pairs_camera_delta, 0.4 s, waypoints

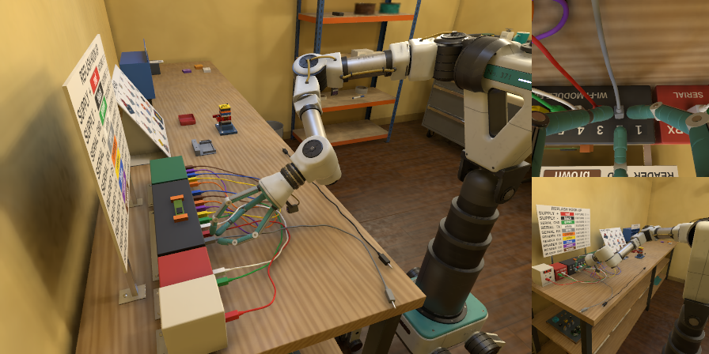R -110 134 748, -78 62 6, 2 12 -99, 18, tips 0 -16 199, 13 8 199, -13 8 199. Base. Camera 567, 0 -85 -53

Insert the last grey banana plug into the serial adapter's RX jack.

position x=+71 y=-29 z=-37 rotation rx=+3.7 ry=-5.7 rz=-11.7 grip=+2 thumb thumb_x=+0 thumb_y=+0 thumb_z=+1 index index_x=+1 index_y=+1 index_z=+0 middle middle_x=-1 middle_y=+1 middle_z=+0
